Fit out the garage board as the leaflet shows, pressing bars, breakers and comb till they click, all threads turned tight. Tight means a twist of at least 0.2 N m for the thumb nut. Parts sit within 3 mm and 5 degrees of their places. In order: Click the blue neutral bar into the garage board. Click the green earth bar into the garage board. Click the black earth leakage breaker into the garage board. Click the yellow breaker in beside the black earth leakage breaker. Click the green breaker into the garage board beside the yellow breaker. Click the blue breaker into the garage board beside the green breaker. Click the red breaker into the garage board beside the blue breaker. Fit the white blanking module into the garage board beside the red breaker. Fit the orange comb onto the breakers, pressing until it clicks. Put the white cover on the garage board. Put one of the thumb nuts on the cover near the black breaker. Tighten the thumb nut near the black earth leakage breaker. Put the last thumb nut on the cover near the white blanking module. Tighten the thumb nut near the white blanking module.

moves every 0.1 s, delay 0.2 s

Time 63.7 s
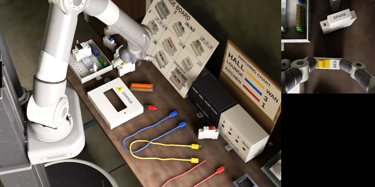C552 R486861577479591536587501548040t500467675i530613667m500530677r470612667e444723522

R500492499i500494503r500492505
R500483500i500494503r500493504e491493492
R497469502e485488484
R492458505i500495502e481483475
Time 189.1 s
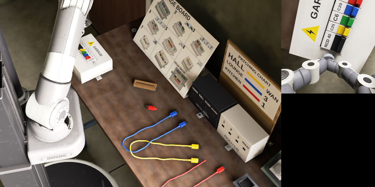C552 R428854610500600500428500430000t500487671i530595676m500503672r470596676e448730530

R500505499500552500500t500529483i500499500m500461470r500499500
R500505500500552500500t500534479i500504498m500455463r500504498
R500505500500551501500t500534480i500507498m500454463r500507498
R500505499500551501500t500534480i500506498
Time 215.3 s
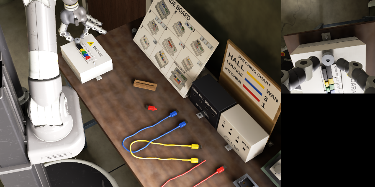C552 R428853610501600500594499535029t500473676i530622659m500525678r470624658e420725530

hold
hold
Ri500504496r500502498
hold
hold
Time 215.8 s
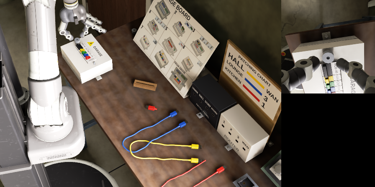C552 R428851610501600500594499535029t500473676i530622659m500525678r470623658e420724529

hold
R503497501t500492500m500508500
R508494504500498500500t500489500m500511500
R521494511499494500500
R534495518498490500500m500506500
R545498524498488499500t500497500
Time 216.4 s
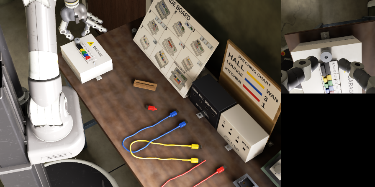C552 R430849610501600500593499536039t500468676i530622659m500530678r470623659e420724529

R552500526498486498500
R554500527498485499500
R555500528498485499500
R554500528498485498500
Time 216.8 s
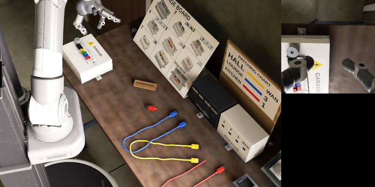C552 R449848620502600497585500553051t500462676i530622659m500536678r470623659e429732538

R553502528498485497500
R553509528499486497500
R551518527499486498500
R542531522500488498500
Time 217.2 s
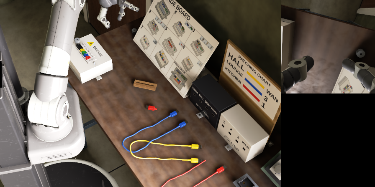C552 R470848631505600494572501569051t500462676i530622659m500536678r470623659e441746549

R531539516500492498500
R516532509500496498500
R505520504501498499500
R499508501
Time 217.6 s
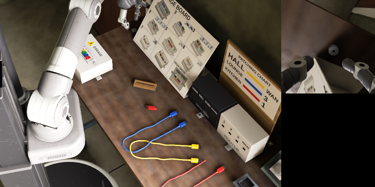C552 R492861642509599492557501582051t500462676i530622659m500536678r470623659e451768558

R499502500
hold
hold
hold
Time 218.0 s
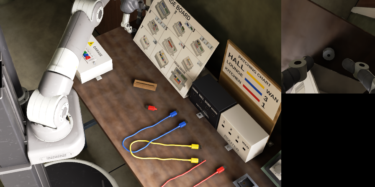C552 R493866643510599493555500583051t500462676i530622659m500536678r470623659e452772559

hold
R501511501t500509500i500503498m500491500r500502498
R501521501t500512500m500488500
R501519500t500512500m500488500
R500509500t500512500m500488500
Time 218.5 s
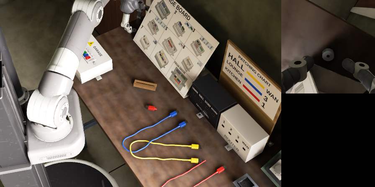C552 R493867643510599493555500583051t500462676i530622659m500536678r470623659e452772560

Rt500503499i500500501m500496499r500502498
R500501500t500506498i500495504m500491497r500499500
Rt500509497i500493506m500486495r500496503
Rt500511497i500490508m500485495r500493506
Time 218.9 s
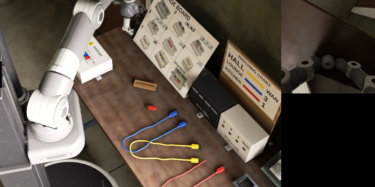C552 R493873644510599493555500583023t500475676i530625657m500522678r470622660e452775560

Ri500493505m500487496r500494505
Ri500495503r500495503
Ri500498501r500495503
Ri500501499r500497502
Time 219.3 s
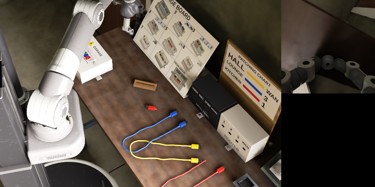C552 R493874644510599493555500583019t500477675i530611668m500519677r470614666e452775560

hold
hold
R500493499
R500483499
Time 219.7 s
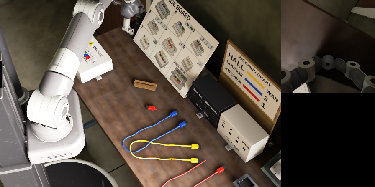C552 R493874644510599493555500583019t500478675i530603673m500520677r470605672e452775560

R500468500
R500456500
R500450499
R498448497500501500500
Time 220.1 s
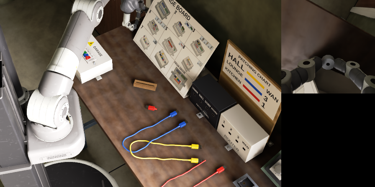C552 R494863644510599494555500583019t500478675i530603673m500520677r470606672e452771559

R492448488500503500500
R485449478499504500500
R479454469499505500500e478450475
R476461463499507500500e468450472
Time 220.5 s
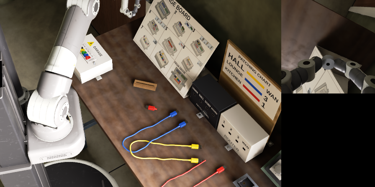C552 R491841640510599494557499582019t500478675i530603673m500520677r470606672e449759554

R473469458499508500500e467453468
R470477453499509500500e472456462
R468486449499509500500e476459458
R467495447499509501500
